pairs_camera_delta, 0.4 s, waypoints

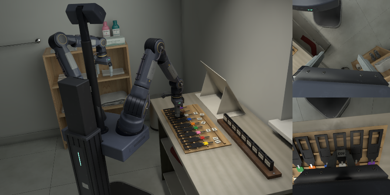R 204 108 1887, 8 90 43, -20 -40 89, 27. L -292 -170 2020, 8 90 42, -84 -17 52, 110. Base. Camera 955, -8 -90 -43

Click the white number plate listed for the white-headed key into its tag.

R: position x=+0 y=+4 z=+2 grip=-27 | L: position x=+0 y=+0 z=+1 rotation rx=+0.0 ry=+0.0 rz=+0.0 | base forward=+0 left=+0 turn_left=+0.0
